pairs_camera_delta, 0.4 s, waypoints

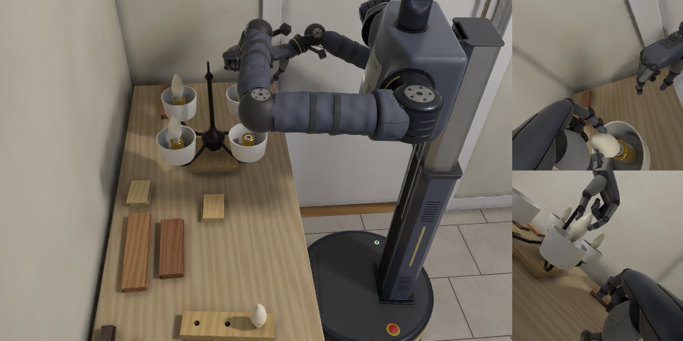R 29 -308 1668, -48 77 42, -77 -14 -63, 32, tips 15 14 124, 15 79 126, 6 44 74, -10 40 66, -21 39 60. L -38 -278 1485, 0 72 69, 55 58 -61, 9, tips 4 -30 123, 25 -63 125, 7 -45 70, -10 -42 62, -22 -41 56. Base. Camera 1894, 0 -72 -69

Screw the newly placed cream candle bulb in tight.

R: position x=+0 y=+0 z=+0 thumb thumb_x=+0 thumb_y=+0 thumb_z=+0 index index_x=+0 index_y=+0 index_z=+0 middle middle_x=+0 middle_y=+0 middle_z=+0 ring ring_x=+0 ring_y=+0 ring_z=+0 little little_x=+0 little_y=+0 little_z=+0 | L: position x=-1 y=+0 z=+0 grip=-6 thumb thumb_x=-6 thumb_y=-2 thumb_z=+0 index index_x=+7 index_y=+2 index_z=+0 middle middle_x=+0 middle_y=+0 middle_z=+0 ring ring_x=+0 ring_y=+0 ring_z=+0 little little_x=+0 little_y=+0 little_z=+0 | base forward=+0 left=+0 turn_left=+0.0
